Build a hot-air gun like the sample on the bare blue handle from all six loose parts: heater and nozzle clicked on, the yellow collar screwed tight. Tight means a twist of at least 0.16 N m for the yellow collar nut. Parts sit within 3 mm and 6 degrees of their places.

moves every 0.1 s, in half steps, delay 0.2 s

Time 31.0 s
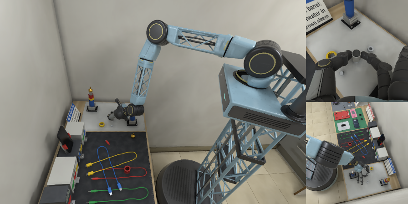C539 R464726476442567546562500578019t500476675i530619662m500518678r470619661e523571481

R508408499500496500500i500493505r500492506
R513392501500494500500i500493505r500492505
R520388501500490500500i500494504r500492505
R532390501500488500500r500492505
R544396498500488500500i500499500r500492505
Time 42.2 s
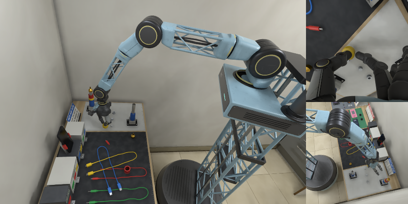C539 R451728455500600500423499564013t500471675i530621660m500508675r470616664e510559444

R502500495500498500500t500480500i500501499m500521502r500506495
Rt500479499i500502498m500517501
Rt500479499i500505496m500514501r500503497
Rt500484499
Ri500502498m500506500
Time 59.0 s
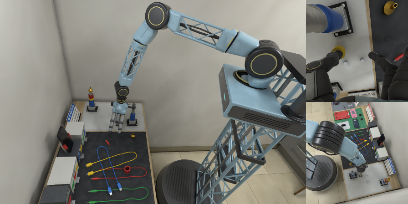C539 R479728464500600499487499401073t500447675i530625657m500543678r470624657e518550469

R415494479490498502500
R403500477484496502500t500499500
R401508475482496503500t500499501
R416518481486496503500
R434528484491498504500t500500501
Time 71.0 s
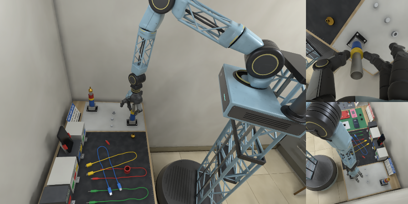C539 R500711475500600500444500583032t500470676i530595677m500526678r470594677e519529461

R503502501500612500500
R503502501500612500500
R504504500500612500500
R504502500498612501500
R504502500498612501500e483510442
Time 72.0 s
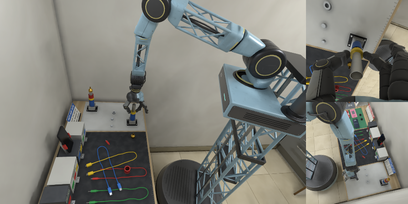C539 R501711475500600500598500519032t500470676i530595677m500526678r470594677e512533440

R503502497500592500500
R503504497500590500500
R503504497499588498500e493516464
R503504497499588498500e491524454
R503504497500584500500e491526442
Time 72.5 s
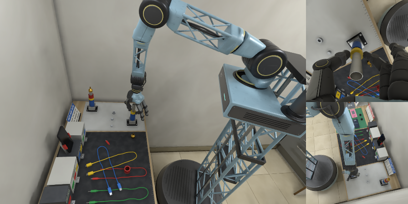C539 R501711475499600500580501441032t500470676i530595677m500525677r470594677e511535432

R503502497500572500500
R503502497500554500500e497512475
R501504497500530500500
hold
hold
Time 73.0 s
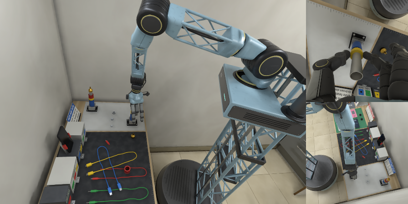C539 R501711475499600500530500405032t500470676i530595677m500525677r470594677e509539423

Rt500513496m500483494
Rt500506499m500492498
Rt500499500m500499500
Rm500501500
hold
R502502499t500499500m500501500
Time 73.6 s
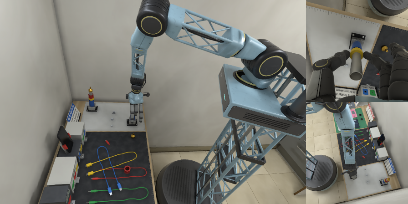C539 R501711475499600501529501404035t500468676i530595677m500527678r470594677e509539423

Rt500499500m500502500
Rt500495500i500506497m500507500r500506497
Rt500493499i500517491m500507500r500517491
Ri500520488r500517491
Rt500499500i500519487m500503500r500516490
Ri500513490r500513490
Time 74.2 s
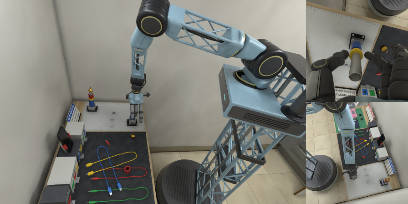C539 R501712475500600500529501404048t500462676i530606671m500533678r470605671e509539423

Ri500509492r500511491
R501500502500484500500i500506495r500508493
R501500502500462500500
R501500502500438500500e505484541
R499500503500422500500r500501499e507478553
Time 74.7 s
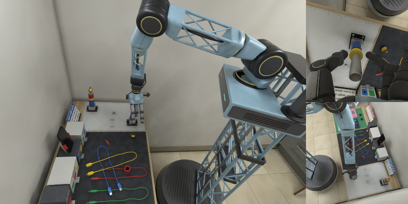C539 R501712475500600500536501407050t500462676i530624657m500535678r470623658e509539424

R497500503500414500500
R496500501500412500500
R497500499500412500500
R500500500500410500500
R501500502500408500500
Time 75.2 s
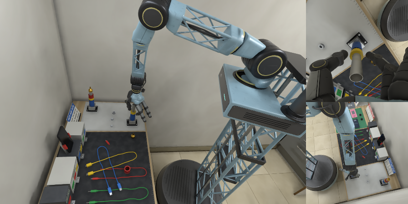C539 R501712475500600500589501454050t500462676i530625657m500535678r470624657e511535434

R498500501500408500500
R497500499500406500500
R499500498500404500500
R500500500500398500500
R500500500500394500500
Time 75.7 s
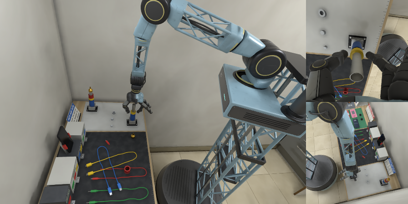C539 R501712475500600500593500536050t500462676i530625657m500535678r470624657e514532445

R500500500500390500500
R500500500500390500500
R500500500500390500500
R500500500500390500500
R500500500500390500500
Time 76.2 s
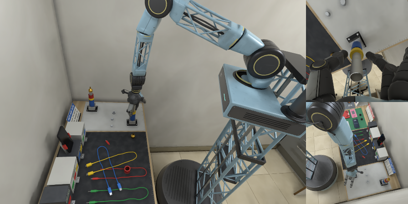C539 R501712475500600500513500599050t500462676i530625657m500535678r470624657e517530457

R500500500500390500500
R500500500500390500500
R500500500500390500500
R499500498500390500500
R500500500500392500500
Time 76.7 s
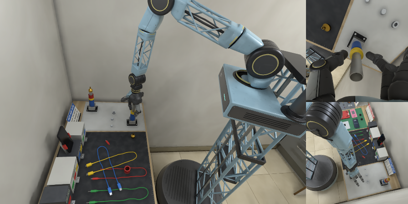C539 R501712475500600500430500571050t500462676i530625657m500535678r470624657e520530463

R500500500500390500500
R502500499502390499500
R502502499502390499500
R501502497500390500500
R502500499500390500500
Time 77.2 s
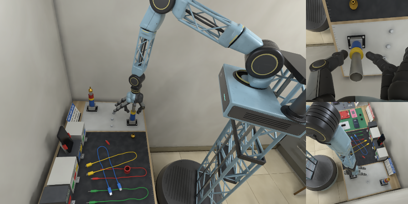C539 R501712475500600501402500479050t500462676i530625657m500535678r470624657e521530467

R501500502500392500500
R500500500500392500500
R501500497500390500500
R502500499500390500500
R503500501500390500500
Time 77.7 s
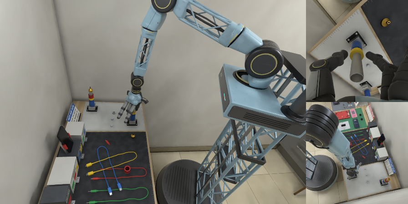C539 R501713474500600500465500406050t500462676i530625657m500535678r470624657e524530473

R501500502500390500500e510504522
R500500500501390502500e511504524
R500502500501388502500
R503502501500392500500
R501500502500412500500
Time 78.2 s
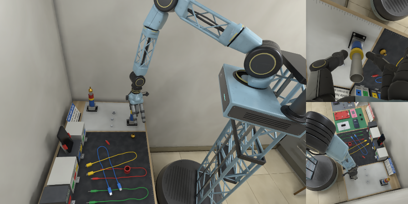C539 R501713474500600500568500427050t500462676i530625657m500535678r470624657e528531481

R500500500500436500500
R499500498501466502500
hold
R498498501500500500500
hold
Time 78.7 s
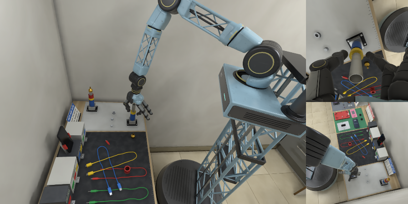C539 R501713475500600500595500468050t500462676i530625657m500535678r470624657e531533488

hold
Rt500502500m500499500
Rt500505500m500496500
Rt500505500
Rt500505500m500496500
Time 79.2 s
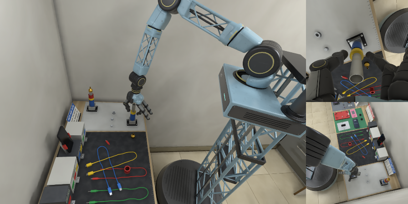C539 R501713475500600500595500468048t500463676i530625657m500535678r470624657e532533489

Rt500505500m500496500
Rt500505500m500496500
R502500499t500500499m500496500
Rt500499500m500496501
Rt500506498i500498502m500494498r500499502
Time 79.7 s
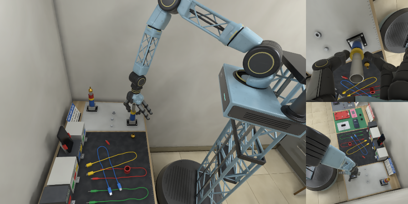C539 R501713475500600500595500468037t500469676i530625657m500529678r470624657e532533488

R500500500t500513497i500493506m500487496r500494505
R500500500500504500500t500518495i500493506m500480493r500493506
R500500500500522500500t500516495i500492506r500490508
R502500499500544500500t500516495i500492506m500479493r500494505
R501500497500574500500i500492506r500496503
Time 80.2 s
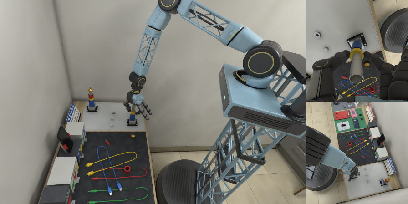C539 R501713475500600500592500462033t500470676i530617663m500527678r470614666e531533488

R501500497500596500500i500492505r500498501
R499500498500608500500i500492505r500498501
R499500498500610500500i500492505r500498501
R499500498500610500500i500492505r500495503
R499500498500608500500
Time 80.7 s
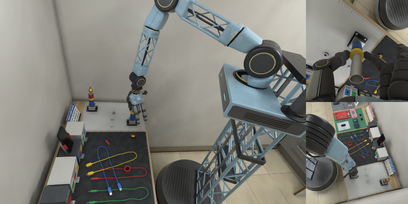C539 R501713475500600500543500410033t500470676i530606671m500527678r470608670e525531477

R499500498498608501500r500495503
R497500499498608501500
R497500499500610500500
R498500501499610498500
R498500501500608500500
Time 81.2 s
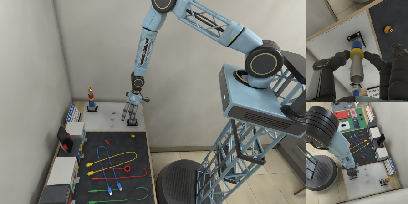C539 R501713475500600500449500414033t500470676i530600675m500527678r470603673e522530470

R498500501498608501500
R498500501500608500500
R498500501500608500500
R498500501500608500500
R499500503498608501500
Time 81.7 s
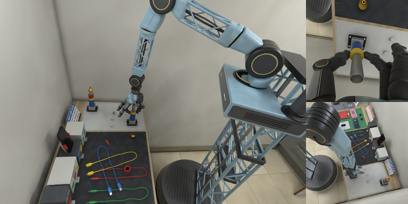C539 R501713475500600500400500496033t500470676i530599675m500526678r470603673e520530466

R499500503500608500500
R499500503500608500500
R498500501500608500500
R501500502500608500500
R501500502500608500500
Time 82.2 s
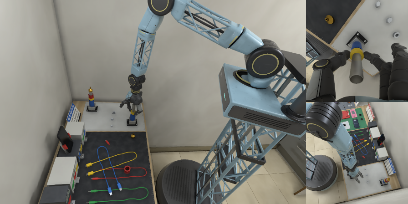C539 R501713475501600500441500581033t500470676i530599675m500526678r470603673e519531462

R501500502500610500500
R501500502500610500500e488502464
R501500502500608500500
R502500499500608500500
R502500499500608500500
